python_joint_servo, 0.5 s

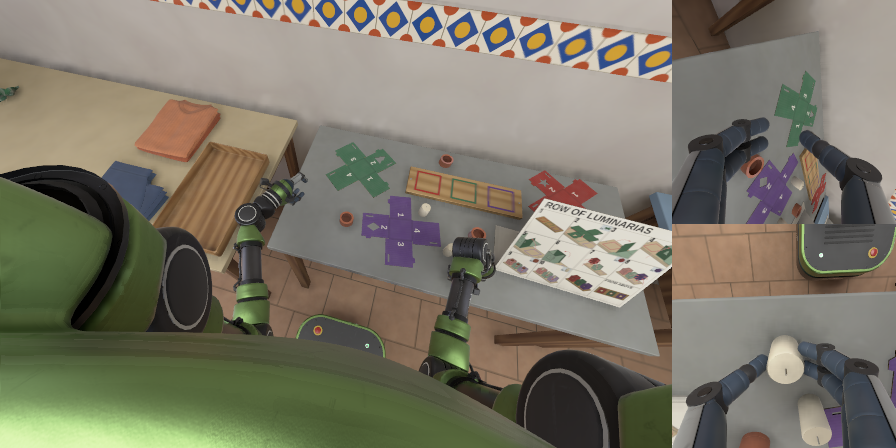R joints 8 -6 99 -39 -85 -100, 424 -339 43, 0 0 -100, -5 100 0, 31, tips 0 -24 145, 12 23 146, -12 24 146. L joints 25 -13 105 87 -47 88, 552 273 173, 73 -22 -65, 58 -30 76, 33, tips 0 26 146, 12 -24 146, -12 -24 146. Torso joints 723. Base. Camera 93 17 908, 43 12 -90, 27 -96 0
right.servo_j([0.141, -0.104, 1.723, -0.685, -1.485, -1.750])
right.gripper.move(0.031)
right.move_thumb(0.000, -0.024, 0.145)
right.move_index(0.012, 0.023, 0.146)
right.move_middle(-0.012, 0.024, 0.146)
left.servo_j([0.435, -0.231, 1.835, 1.527, -0.812, 1.532])
left.gripper.move(0.033)
left.move_thumb(0.000, 0.026, 0.146)
left.move_index(0.012, -0.024, 0.146)
left.move_middle(-0.012, -0.024, 0.146)
torso.move(0.723)
base.move(0.000, 0.000, 0.000)

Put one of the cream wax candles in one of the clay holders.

right.servo_j([0.134, -0.104, 1.846, -0.682, -1.581, -1.826])
right.gripper.move(0.016)
right.move_thumb(0.000, -0.019, 0.144)
right.move_index(0.012, 0.019, 0.145)
right.move_middle(-0.012, 0.019, 0.145)
left.gripper.move(0.032)
